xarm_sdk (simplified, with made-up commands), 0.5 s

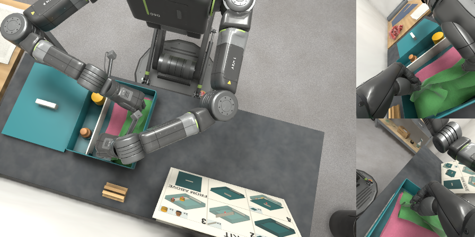R 398 -38 55, 0 0 -100, 1 100 0, 0, tips 14 41 125, 23 52 126, 3 50 126, -13 47 122, -27 49 109. L 568 -62 61, 0 5 -100, 1 100 5, 0, tips 14 -42 126, 23 -52 126, 3 -51 127, -12 -47 122, -27 -49 109. Base. Camera 649 187 982, -25 -6 -97, -26 96 0
right.set_servo_cartesian([397.5, -37.6, 54.9, -179.9, 0.1, 179.6])
right.set_gripper_position(0)
right.move_thumb(14.4, 40.7, 125.1)
right.move_index(22.7, 51.7, 126.1)
right.move_middle(3.5, 50.5, 125.6)
right.move_ring(-12.8, 47.5, 121.8)
right.move_little(-27.3, 49.1, 109.2)
left.set_servo_cartesian([568.0, -61.6, 61.4, 177.4, 0.0, 179.4])
left.set_gripper_position(0)
left.move_thumb(14.3, -42.0, 125.7)
left.move_index(23.0, -52.1, 126.3)
left.move_middle(3.5, -51.3, 127.2)
left.move_ring(-12.3, -46.6, 121.9)
left.move_little(-27.2, -49.1, 109.5)
base.move(0.0, 0.0, 0.0)

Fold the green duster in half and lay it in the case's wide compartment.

right.set_servo_cartesian([397.0, -44.1, 45.0, -161.0, 0.1, 179.6])
right.move_thumb(17.1, 61.3, 116.5)
right.move_index(20.2, 39.0, 120.9)
right.move_middle(3.8, 45.9, 123.0)
right.move_ring(-12.8, 47.4, 121.8)
right.move_little(-27.3, 49.3, 109.2)
left.set_servo_cartesian([567.5, -67.1, 51.4, 182.4, -0.2, 179.5])
left.set_gripper_position(2)
left.move_thumb(17.0, -64.9, 117.3)
left.move_index(20.2, -37.3, 120.3)
left.move_middle(4.5, -43.0, 123.1)
left.move_ring(-12.3, -46.5, 121.9)
left.move_little(-27.2, -49.0, 109.4)
